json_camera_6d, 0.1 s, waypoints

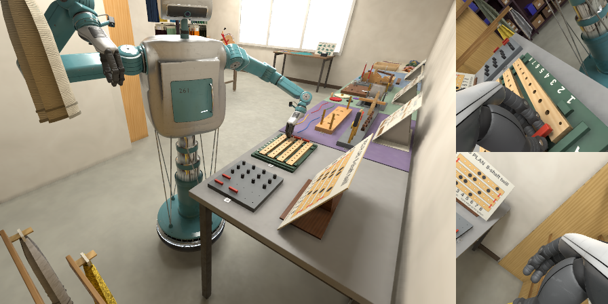R -334 -211 658, -4 86 50, 72 37 -59, 33, tips 15 23 124, 24 71 125, 6 70 125. L 364 -103 1337, -3 86 50, 61 -38 69, 5, tips 15 -35 124, 24 -56 125, 6 -56 125. Base. Camera 595, 4 -86 -50
{"right": {"position": [-0.334, -0.211, 0.658], "rotation": [0.693, -0.339, 0.636, 0.720, 0.373, -0.585], "gripper": 0.033, "thumb": [0.015, 0.023, 0.124], "index": [0.024, 0.071, 0.125], "middle": [0.006, 0.070, 0.125]}, "left": {"position": [0.364, -0.103, 1.337], "rotation": [-0.791, -0.330, 0.516, 0.611, -0.379, 0.695], "gripper": 0.005, "thumb": [0.015, -0.035, 0.124], "index": [0.024, -0.056, 0.125], "middle": [0.006, -0.056, 0.125]}, "base": [0.000, 0.000, 0.000]}

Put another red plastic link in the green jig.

{"right": {"position": [-0.333, -0.210, 0.658], "rotation": [0.693, -0.338, 0.636, 0.720, 0.372, -0.586], "gripper": 0.033, "thumb": [0.015, 0.023, 0.124], "index": [0.024, 0.071, 0.125], "middle": [0.006, 0.070, 0.125]}, "left": {"position": [0.364, -0.102, 1.337], "rotation": [-0.790, -0.341, 0.510, 0.612, -0.378, 0.695], "gripper": 0.000, "thumb": [0.016, -0.040, 0.123], "index": [0.024, -0.054, 0.125], "middle": [0.006, -0.054, 0.124]}, "base": [0.000, 0.000, 0.000]}
